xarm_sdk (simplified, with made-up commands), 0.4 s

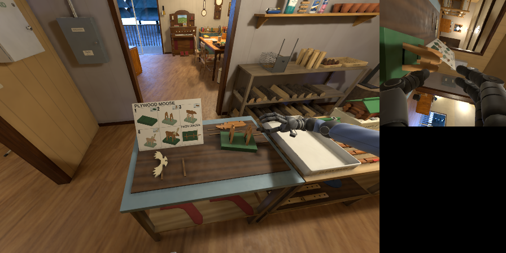R 813 -319 178, -5 99 -9, -13 8 99, 60, tips 0 -42 177, 15 40 178, -15 41 178. Base. Head 9 41. Camera 139 5 700, 74 12 -66, 16 -99 -1
arm.set_servo_cartesian([812.8, -319.0, 178.4, 95.1, 7.2, -176.6])
arm.set_gripper_position(333)
arm.move_thumb(0.0, -41.6, 176.7)
arm.move_index(15.2, 40.4, 177.9)
arm.move_middle(-15.2, 40.7, 178.2)
base.move(0.0, 0.0, 0.0)
head.move(9.1, 40.8)

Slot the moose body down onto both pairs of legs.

arm.set_servo_cartesian([838.0, -307.1, 194.6, 110.0, 19.8, -168.0])
arm.set_gripper_position(337)
arm.move_thumb(0.0, -42.0, 176.8)
arm.move_index(15.2, 41.0, 178.0)
arm.move_middle(-15.2, 41.3, 178.2)
head.move(9.0, 40.8)
